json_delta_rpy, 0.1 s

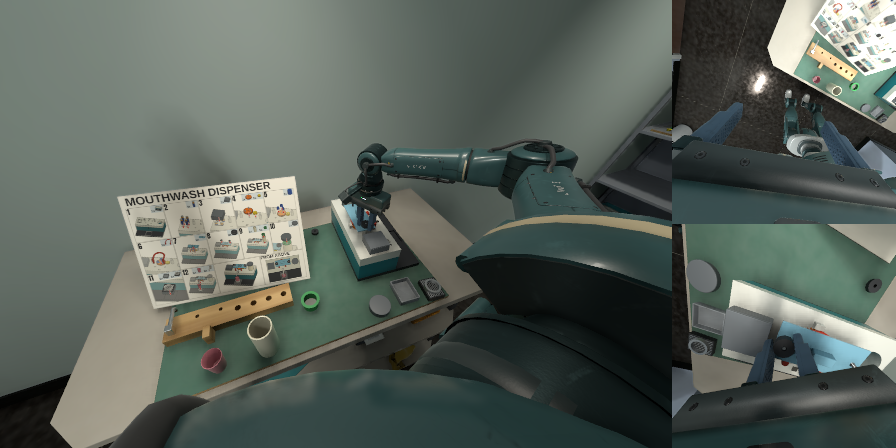R 459 -410 167, 0 0 -100, 97 26 0, 27. L 392 278 620, 0 0 -100, 0 -100 0, 110. Base. Head -35 42. Camera 97 -48 620, 61 -43 -67, -57 -82 0

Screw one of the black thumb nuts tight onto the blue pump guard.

{"right": {"rotation": {"roll": 0.0, "pitch": 0.0, "yaw": -11.7}, "grip": 0.00}}
